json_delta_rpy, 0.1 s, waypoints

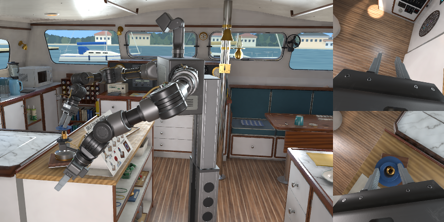R 677 -184 228, 41 23 -88, 49 -87 0, 51. L 592 499 191, 63 -11 -77, -17 -99 0, 37. Camera 404 1560 707, -18 -96 -23, -98 18 1

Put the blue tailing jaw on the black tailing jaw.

{"right": {"position": {"x": -0.2, "y": -0.8, "z": -4.8}, "rotation": {"roll": -0.1, "pitch": 0.1, "yaw": 0.1}, "grip": 0.34}, "left": {"position": {"x": -0.7, "y": -0.2, "z": 0.4}}}
